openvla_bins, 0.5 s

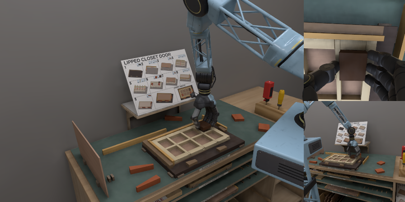R 285 120 1362, 6 91 42, 85 -27 45, 53, tips 0 -42 176, 30 34 178, 0 34 178, -30 34 178. Base. Camera 1610, -5 -92 -40

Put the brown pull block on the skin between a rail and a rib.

129 133 128 126 128 128 64 128 128 128 128 128 128 128 128 128 128 128 128 128 128 128
